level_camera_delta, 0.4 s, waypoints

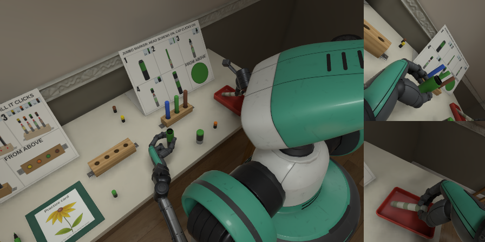R 245 778 843, -21 95 23, 73 -1 68, 9, tips 14 33 124, 24 54 125, 6 61 125, -10 43 56, -22 42 51. L -58 793 605, 56 0 83, 83 0 -56, 23, tips 14 -27 124, 23 -64 125, 5 -64 124, -11 -43 56, -22 -42 51. Base. Camera 1663, -1 75 66, 100 1 0

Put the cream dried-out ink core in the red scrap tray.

R515541483494500494491t501511497i499496500m500492497r500500500l500500500 L500503500500500500485t501461483i498520492m500520490r500500500l501500500 B500500500
